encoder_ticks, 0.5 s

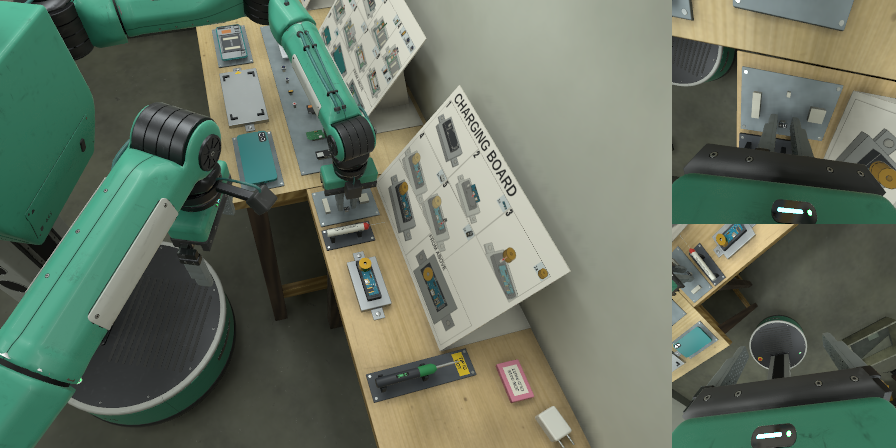R joints 109 40 -87 115 -70 98 -104, 480 -144 296, 0 0 -100, 0 -100 0, 110. L joints 89 29 -104 86 91 -75 -12, 644 142 27, -1 0 -100, 93 38 -1, 19. Torso joints 586. Base. Camera 689 -462 876, -6 54 -84, 99 13 2
3288,2509,1061,3356,1248,3161,867,110,3059,2382,861,3023,3078,1192,1917,19,586,0,0,2048

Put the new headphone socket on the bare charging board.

3288,2509,1061,3355,1248,3161,867,110,3059,2382,861,3024,3079,1192,1917,13,586,0,0,2048
